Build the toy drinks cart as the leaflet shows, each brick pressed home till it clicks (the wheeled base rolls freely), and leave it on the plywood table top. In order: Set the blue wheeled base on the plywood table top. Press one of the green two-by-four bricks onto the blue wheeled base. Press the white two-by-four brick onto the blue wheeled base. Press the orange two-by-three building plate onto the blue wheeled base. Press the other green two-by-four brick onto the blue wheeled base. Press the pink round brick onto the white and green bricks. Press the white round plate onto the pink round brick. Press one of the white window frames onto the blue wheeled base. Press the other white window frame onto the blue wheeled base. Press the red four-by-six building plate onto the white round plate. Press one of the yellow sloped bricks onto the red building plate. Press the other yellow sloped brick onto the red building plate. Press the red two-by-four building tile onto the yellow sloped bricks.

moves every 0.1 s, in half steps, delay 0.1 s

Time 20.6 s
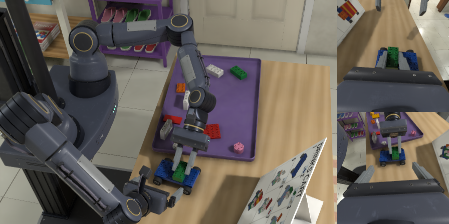C545 R476742426533557575592500460110e407656413 L489759448467554423408500540031e493711568

hold
hold
hold
L498516502
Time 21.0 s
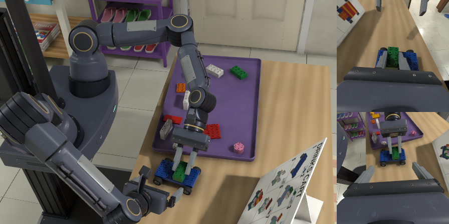C545 R476743426533557575592500460110e407657413 L489759448466554423408500540031e493711568

L498522502504500499500
L496528503506500501500
L496532503508500501500
hold
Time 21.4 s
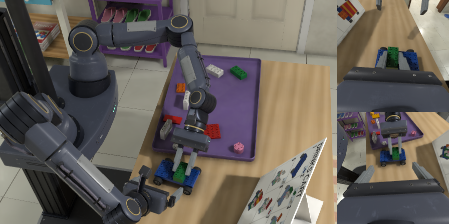C545 R476742426533557575592500460110e407657413 L489759448466554423408500540031e493712568

hold
L495518505504500499500
L495508505502500500500
L497500505
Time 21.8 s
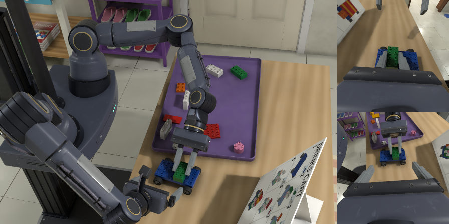C545 R476743426533557575592500460110e407657413 L489759448466554423408500540031e493711568

L496494503500500498500
L496490503e500502502
L498488502e500500500
hold
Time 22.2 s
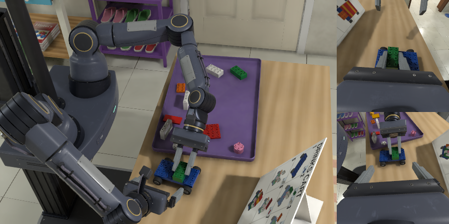C545 R476742426533557575592500460110e407656413 L489759448467555423408501540031e493711568

L498496502
hold
hold
L498502502
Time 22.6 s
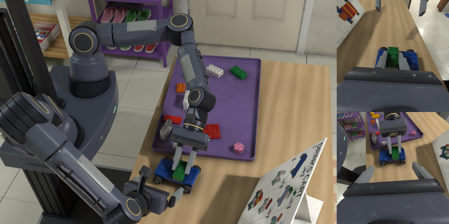C545 R476742426533557575592500460110e407657413 L489758448467555423408501540031e493710569

L498504502
L498504502
L498502502500500500513
hold
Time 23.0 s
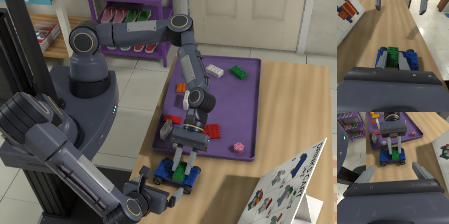C545 R476742426533557575592500460110e407657413 L489759448467555423408501540031e493711569

L498500502
hold
hold
hold
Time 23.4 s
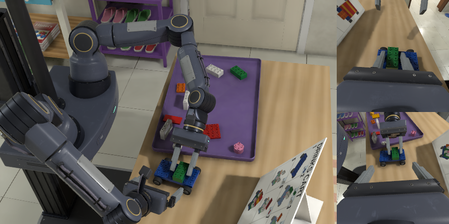C545 R476742426533557575592500460110e407657413 L489759448467555423408500540044e493711568

L498494502
L498476502
L499456506500502500538
L507446531
L514444561500502500500e497476553
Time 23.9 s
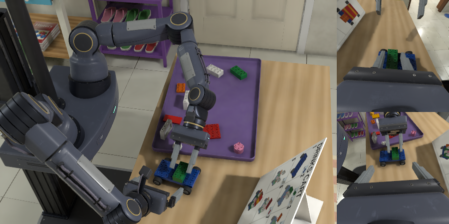C545 R476742426533557575592500460110e407657413 L489755448466555423408500540044e493708569

L521460588500504500500e494490574
L525482601500508500500e491504579
L526492609500510500500e485510584
L524494610502510500500e482506576
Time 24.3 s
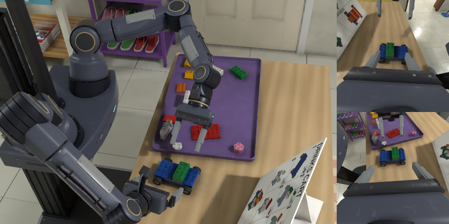C545 R476743426533557575592500460110e407656413 L494747465464555424410500543078e492705584

L526496609502510500500e479504570
L526498607502510500500e478508564
L529500611502510500500e476512563
L526502609500510500500
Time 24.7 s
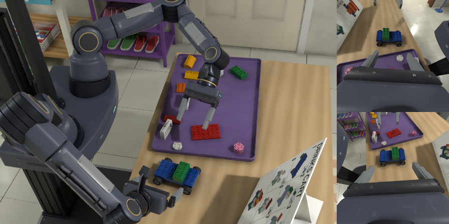C545 R476742426533557575592500460110e407656413 L500746489460556428413500549082e487706600

L526502609500510500500
L526502609502510500500
L529504611502510500500e480504536
L529506611502510500500e479512534
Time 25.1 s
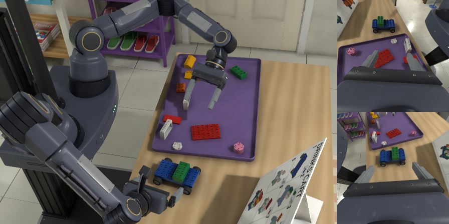C545 R476742426533557575592500460110e407656413 L506746512455557431416500555082e482706612

L526506607502510500500e482510527
L526508609502510500500e487508520
L526510609502510500500
L526512609502510500500
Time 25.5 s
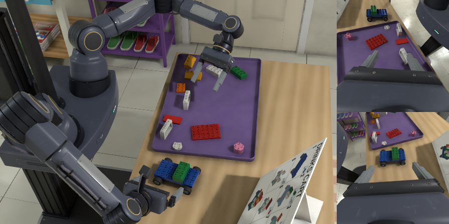C545 R476742426533557575592500460110e407656413 L512747536451557435420500560082e477708619

L529512611502510500500e498508502
L528514607502510498500e507512495
L525518603502510498500e511518490
L522522594502508500500
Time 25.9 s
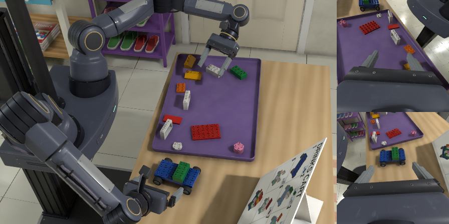C545 R476742426533557575592500460110e407656413 L519750559447558439425500566082e476709621

L516526570
L511524545500504500500e513504480
L506516521e511494482
hold
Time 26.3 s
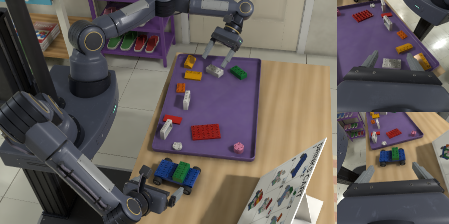C545 R476742427533557575592500460110e407656413 L523755575444558441427500569082e478711618

hold
hold
hold
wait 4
L498512498
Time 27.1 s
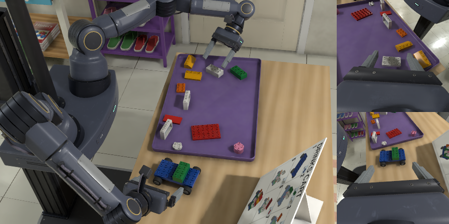C545 R476742426533557575592500460110e407656413 L523756576444559441428500569082e479711617

L497526496502498500500
L498536498
L498538500
L498532498
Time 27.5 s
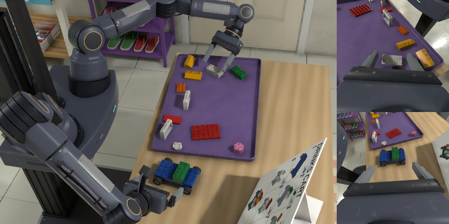C545 R476742426533557575592500460110e407656413 L523761576445559441427499568082e479713617

L498522498
L498512500
hold
hold
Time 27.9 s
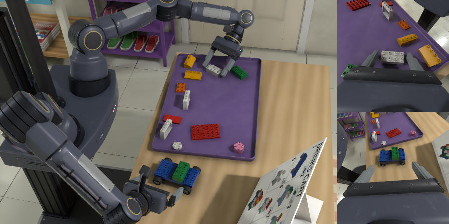C545 R476742426533557575592500460110e407656413 L523767576445559441427500568082e479715616

L498498500500500500460
L498498500500500500460
L498498500500500500460
L498498500500500500460
L498498500500500500460
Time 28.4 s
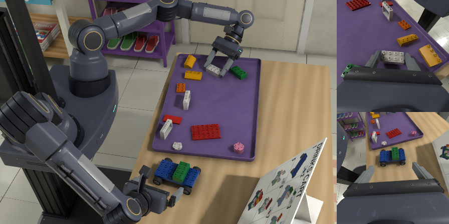C545 R476742426533557575592500460110e407656413 L523767576444559441427499568063e479716616

L498498500500500500490
L498496498500500500490
L497478496500500500490
L494458489500496500500
L485450458500488498500e475470533
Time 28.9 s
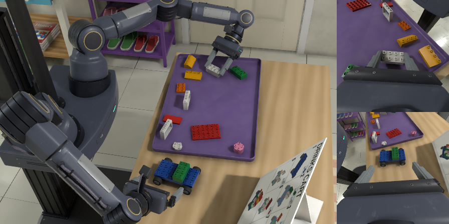C545 R477742426533557575592500460110e407656413 L523765575444559441427499568063e479715616

L474452427500478498500
L469460414500468500500
L472470415498462500500
L474478415498462500500e462478537
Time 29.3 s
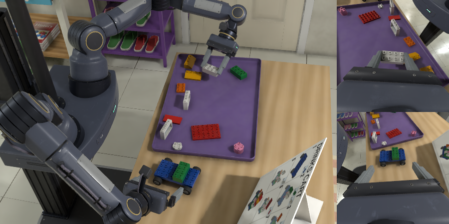C545 R476742426533557575592500460110e407656413 L519755562454560434418499557063e472706625

L474482415498460500500
L476484417498460500500
L476486419498460498500
L474488419500460498500e479466510
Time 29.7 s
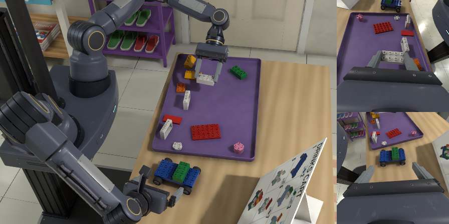C545 R476742426533557575592500460110e407657413 L513752544474559424405499531063e465700631

L474488419500462500500e490466500
L474488419498462500500
L477490421498462498500
L474492419500460498500
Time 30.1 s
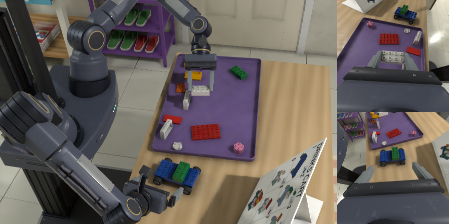C545 R476742426533557575592500460110e407656413 L508750526497559420400499503063e462692631

L475492421500460498500
L473494421500460500500
L473492423500462500500
L475492425500464498500e513400360
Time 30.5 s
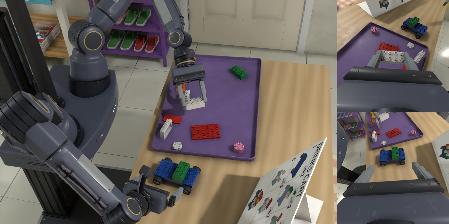C545 R476742426533557575592500460110e407656413 L503749509520559422403499474063e466673617

L478492429500464498500e508426363
L476494429500462500500e503444362
L474496429502462500500e497458359
L474496429502462498500
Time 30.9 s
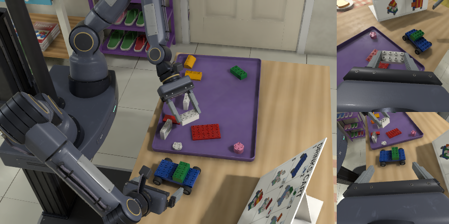C545 R476743426533557575592500460110e407656413 L498747492541559430414499449063e468656587

L471496426500460498500
L471498426500460500500
L469498426500462500500
L467500422500462500500
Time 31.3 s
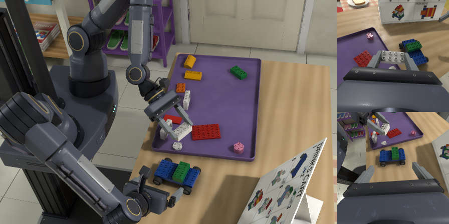C545 R476742426533557575592500460110e407656413 L492747477560559445432500426063e465652558

L467504422500462500500
L465514423500468500500
L465526425500476500500
L478536451500488500500
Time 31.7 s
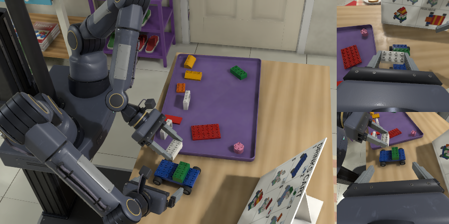C545 R476742426533557575592500460110e407656413 L485749459572559464455500411063e459657532

L491540481
L498528500
hold
hold
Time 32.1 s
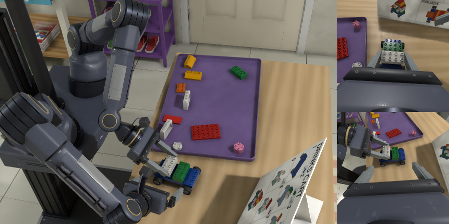C545 R476743426533557575592500460110e407656413 L483756453574559468460500408063e458664522

L498498502
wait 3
L499498504
hold
hold
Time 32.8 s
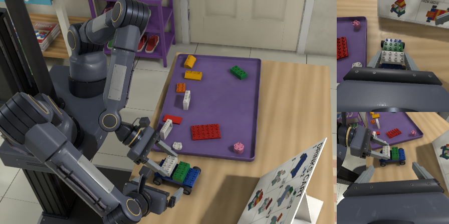C545 R476742426533557575592500460110e407656413 L483756453574559468460500409063e458664522

hold
L508504499498498500500
L516510497
L512510498
L502506500
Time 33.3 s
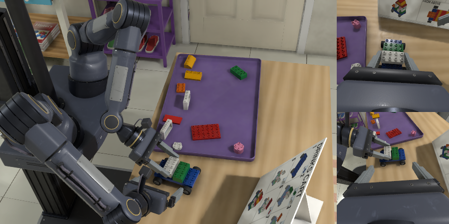C545 R476742426533557575592500460110e407656413 L484758453574559468461500408063e459666522

L498508502
L498510502
L496508503500500502500
hold
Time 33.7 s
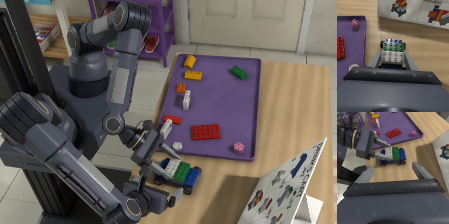C545 R476742426533557575592500460110e407656413 L485759452575558468460499408063e459667521

hold
L498516502
L498524502503500506500
L496530503
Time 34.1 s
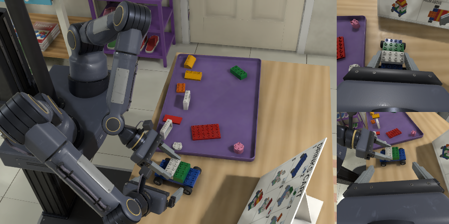C545 R476742426533557575592500460110e407657413 L485759452575558468461499408063e459667521

L496528503503500506500
L495530505
L495528505
L495520505
